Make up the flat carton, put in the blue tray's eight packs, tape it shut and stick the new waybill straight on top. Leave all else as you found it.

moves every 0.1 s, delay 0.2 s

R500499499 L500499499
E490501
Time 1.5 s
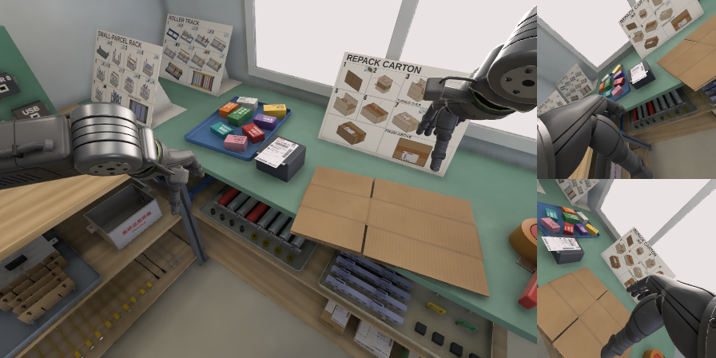C544 R562563337500600500524500597080t513490603i518589604m503590605r489590602l476588586e605517256 L457587336500600500476500403081t513510603i518411604m503410605r489410602l476412586e379546288 E514543

E465503
E432506
E402508
E388509
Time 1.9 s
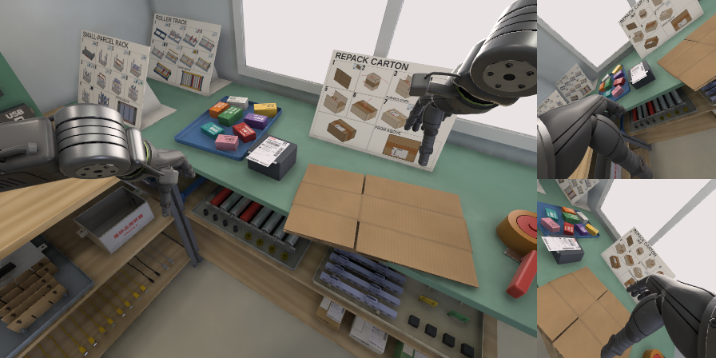C544 R554563342500600500518500598080t513490603i518589604m503590605r489590602l476588586e603517263 L450587334500600500482500402081t513510603i518411604m503410605r489410602l476412586e376546280 E510544

E395509
E422507
R501500499
hold
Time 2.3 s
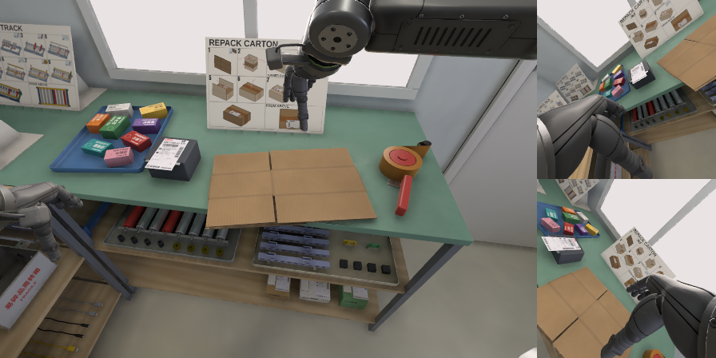C546 R497562357500600500471500596080t513490603i518589604m503590605r489590602l476588586e576516310 L408586303500600500529500404081t513510603i518411604m503410605r489410602l476412586e366545221 E483546

hold
hold
hold
hold
hold
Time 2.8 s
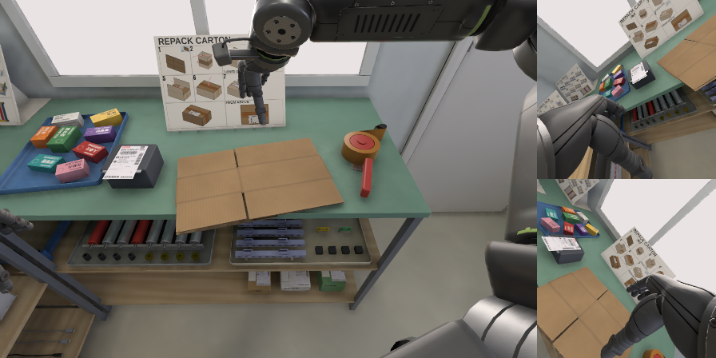C547 R488562357500600500465500594080t513490603i518589604m503590605r489590602l476588586e571516315 L403586297500600500535500406081t513510603i518411604m503410605r489410602l476412586e367545213 E479546

Lt504498501i500498499
Lt528480501i501489495m500493499r500498499
Lt548454491i503481490m500483496r499490496l498497498
Lt546432474i504472480m500468486r497480490l495492494
Lt515424461m500470483r497477486l491486488
Lt489442466m500483490r497479485l492487487
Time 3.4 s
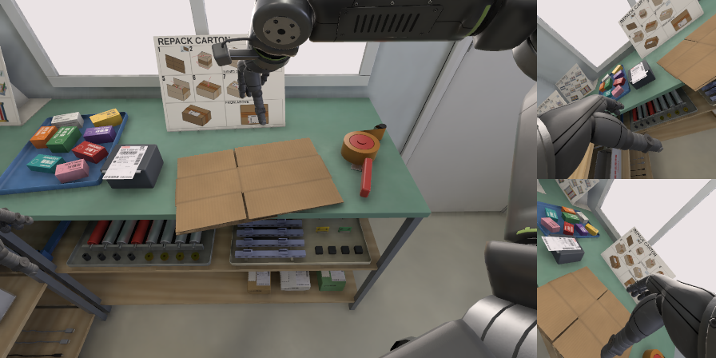C547 R488562357500600500465500594080t513490603i518589604m503590605r489590602l476588586e571516315 L403586297500600500535500406073t550484602i519398598m503399603r489404600l476411585e367545213 E479546

Lt480467481i501494494m500493494r498487489
Li501496495m500496496r499493493
Lt493496498
Rt504502501i500502499 Li501497497
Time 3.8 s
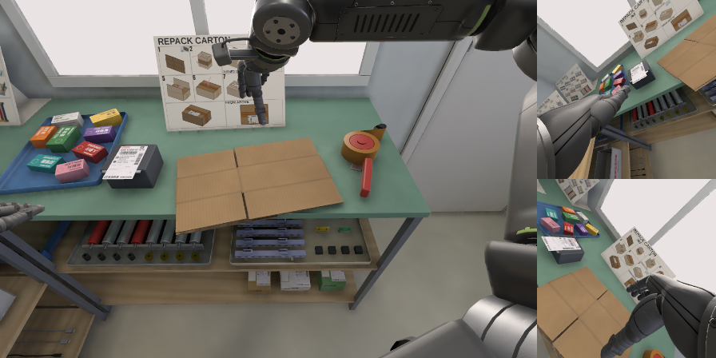C547 R488562357500600500465500594080t513490603i518589604m503590605r489590602l476588586e571516315 L403586297500600500535500406024t551416564i522383586m503375589r486380584l468399575e367545213 E479546

Rt528520501i501511495m500507499r500503499 Lt498499500
Rt548546491i503519490m500518495r499510496l498503498 Lt500499499
Rt546568474i504528480m500527490r497520490l495506496 Li500498497
Rt515576461m500526487r497523486l492511491 Li500498497
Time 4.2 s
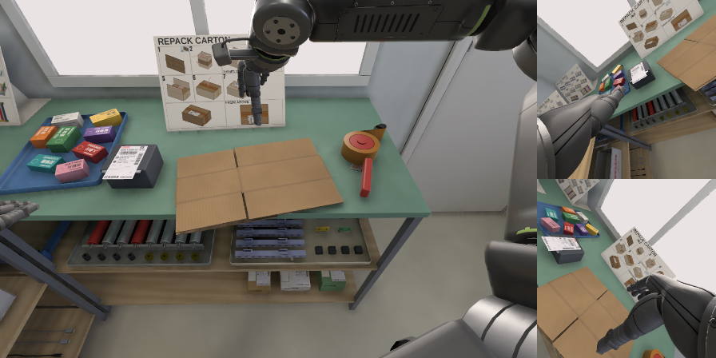C547 R488562357500600500465500594080t528498605i518594602m503593605r489591602l476588586e571516315 L403586297500600500535500406024t547413563i523381583m503372586r485378582l467399574e367545213 E479546

Rt489558466i502514487m500519488r497518488l492513488 Lt501500500
Ri501506494m500510492r498513489l495508491 Li500498497
Rt486513493i501504496m501506494r499507493 Li500497497
Ri501503497m501504495l499502497
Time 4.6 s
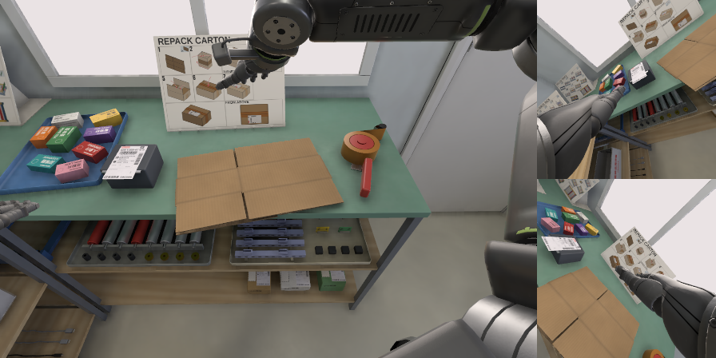C547 R488562357500600500465500594028t557579567i522617586m503623591r486616588l468599577e571516315 L403586297500600500535500406024t548413562i522381583m503372586r485378582l467399574e367545213 E479546

R508510501499500500500t497502499i501502497 L508506509499503500500t499500500
R522530505498499499500t498501500i500502497 L521517526498508500500
R535550508496498498500m500501500 L534529543496514500500
R543563511495497498500m500500501e531533499 L542536554495517500500i500501501
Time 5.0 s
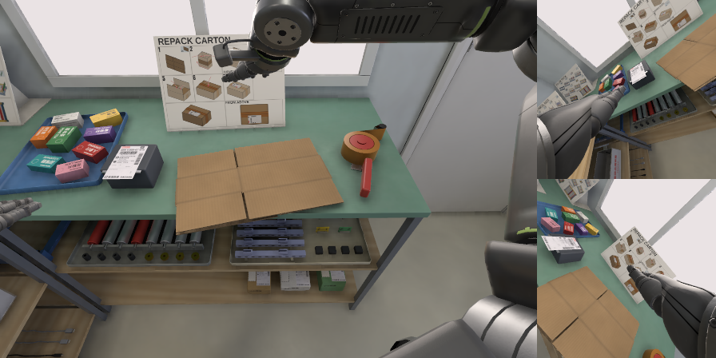C546 R489563358500600499465501594024t547587563i523619583m504628586r485621582l467600575e571516316 L404586298500600499534499406025t547413562i522378580m503372586r485378582l467398574e367545214 E479546

R546567512495497498500e531534497 L546538558495518500500
R546567511495497498500t501500499e530533495 L546539557496519499500l499498498
R545567510495497498500l500501499e526533495 L546539556496519499500
R545567510495497498500t500500499m500500499e524538495 L545539557496519499500l499498497
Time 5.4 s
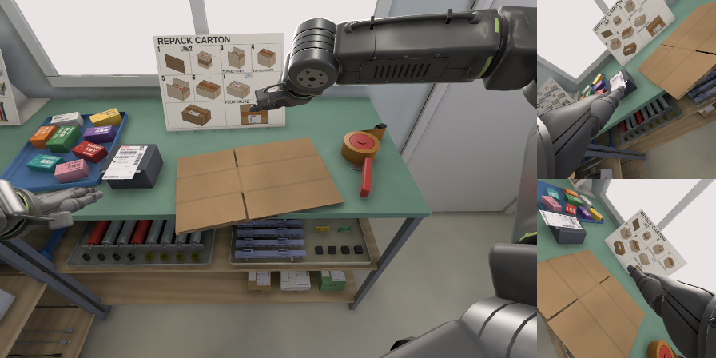C547 R502582361502600495462506592024t547587563i522619583m504628586r485621582l467600575e579526315 L416597314499600493517493402025t547413562i522379581m503372586r485378582l467398574e369544234 E479546

R545567511495498498500t499500500e522538494 L545539558496519499500l500498498
R546567511495498498500 L545539558496519499500l500499499
R544564510496498498500 L545539558496519499500l500501501e548519562
R540558509497498498500m500500501e511529495 L545538557497518500500l500501501e555523559
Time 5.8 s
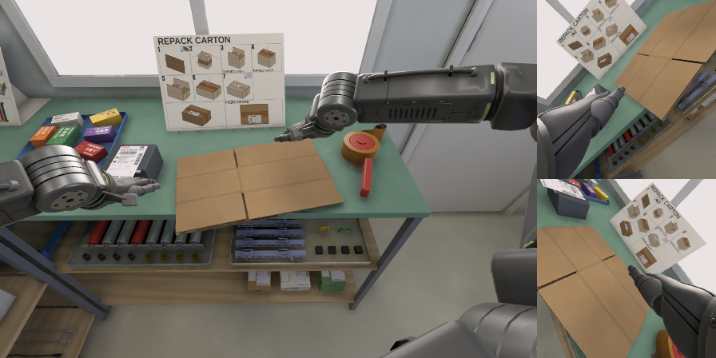C547 R516603364505599489459512591024t547587562i522619583m504628586r485621582l467601575e588537313 L430610332498599487497487401025t547413562i522379581m503372586r485378582l466396570e378547256 E479546

R530544506498498498500e507523497 L538532548498515500500
R518526503m499500500 L525520530
R508511500 L512509514501505499500
hold
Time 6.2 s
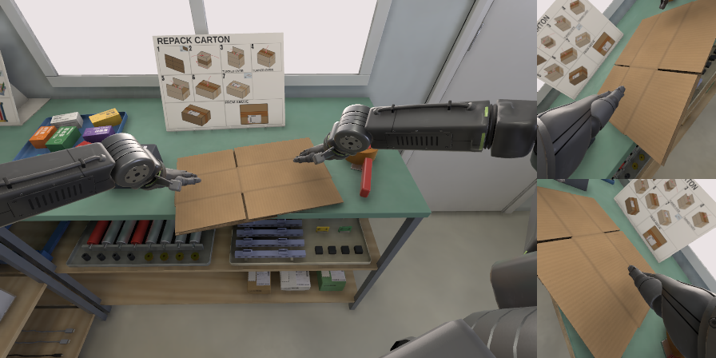C547 R528621367507599485457517589024t546587562i522619583m504628586r485621582l467601575e592546311 L443621349495598482478482404025t547413562i522379581m503372586r485378582l466397571e393553274 E479546

Rm500501500
hold
hold
Rm501500500
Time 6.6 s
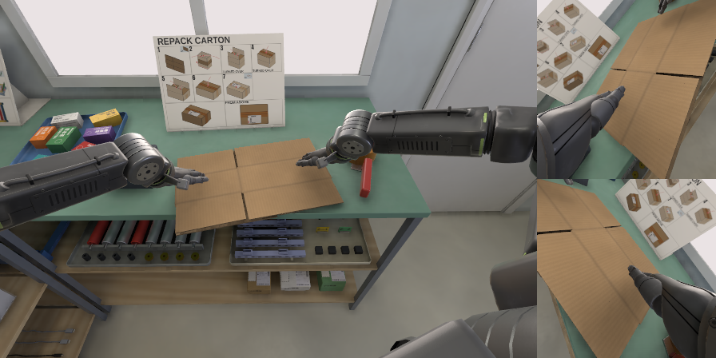C547 R529623367507599485457517589024t546587562i522619583m503630585r485621582l467601575e593548311 L445623351496598483475483405025t547413562i522379581m503372586r485378582l466397571e397556278 E479546

Rm500499500
R499498498 L499499498
Ri500502498
Ri501502497m500499500
